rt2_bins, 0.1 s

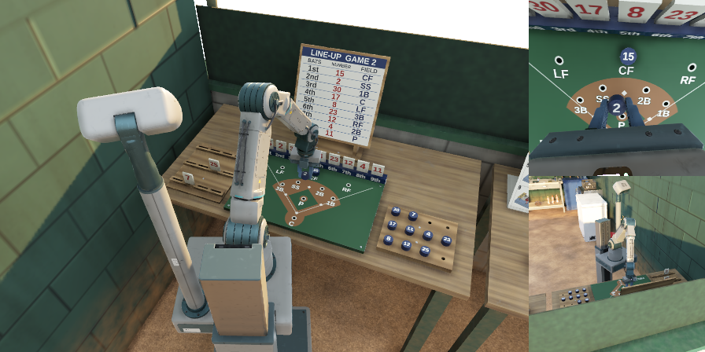R 490 -190 884, 0 -1 -100, -24 -97 1, 30. Base. Camera -600 -130 1990, 70 7 -71, 4 -100 -5

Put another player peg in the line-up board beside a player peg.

0 132 133 122 128 128 128 253 128 128 128
